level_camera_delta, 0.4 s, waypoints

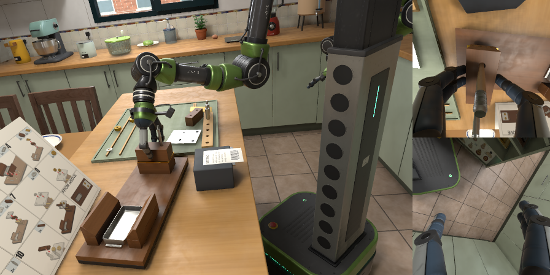R 496 530 1306, -24 91 34, -53 -42 74, 126, tips 0 -75 146, 12 74 147, -12 74 147. L -208 421 749, 0 100 1, -18 1 -98, 46, tips 0 31 144, 12 -32 147, -12 -32 147. Base. Camera 1386, -5 47 88, 99 11 0

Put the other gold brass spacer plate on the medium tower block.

R500500500i500500500m500500500 L500455499500500500556t500532502i500469500m500470500 B501500500
